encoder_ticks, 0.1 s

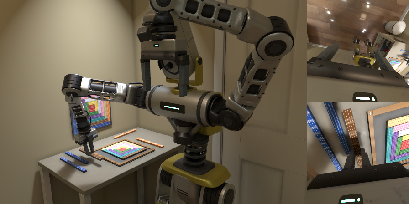R joints 108 30 121 108 -106 -42 -34, 133 -561 54, -16 0 -99, -99 -1 16, 19. L joints 159 31 -124 85 -36 106 -137, 359 184 510, 0 0 -100, 0 -100 0, 110. Torso joints 470. Base. Camera 851 624 628, -70 -68 -22, -69 72 -3
3281,2387,3424,3273,846,1573,1663,19,3862,2405,634,3021,1640,3249,494,110,470,0,0,2048

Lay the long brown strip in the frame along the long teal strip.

3291,2420,3420,3364,902,1635,1531,0,3863,2405,634,3020,1640,3249,494,110,470,0,0,2048
